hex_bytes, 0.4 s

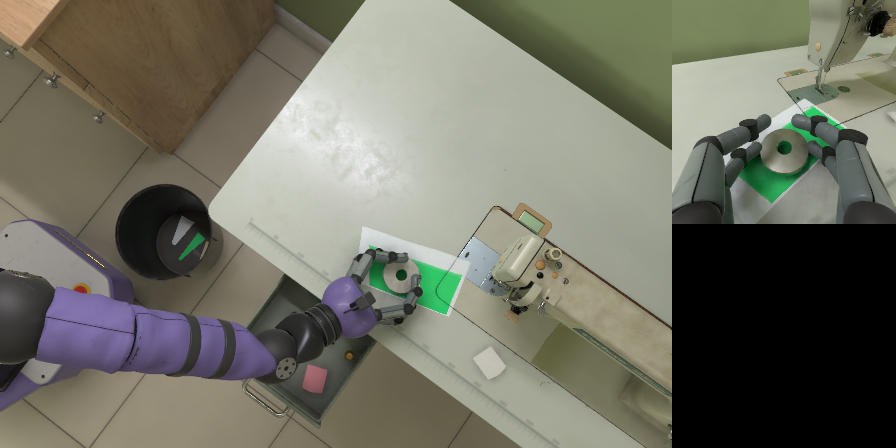R 108 955 45, 78 41 48, 52 0 -85, 21, tips 18 -21 144, 18 16 143, -18 35 146, -18 -35 146. Camera 1742, 0 99 13, 100 0 0

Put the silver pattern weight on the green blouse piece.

7B2802821800800800F4E8008667E680079C7E780079A7E78008687E6
